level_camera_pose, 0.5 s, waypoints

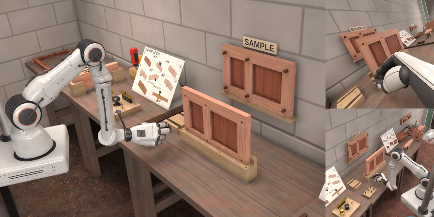R -85 928 1588, 57 41 71, 82 -25 -51, 1, tips 22 56 176, 33 75 177, 8 81 178, -14 61 80, -31 59 72. Base. Camera 1044, -5 46 89, 99 10 0
R479732647557541571582475449001t500500500i500500500m500500500r500500500l500500500 B500500500

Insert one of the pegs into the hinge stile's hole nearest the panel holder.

R491738641581517556557499418000t500519493i498493497m500488494r500500499l501499500
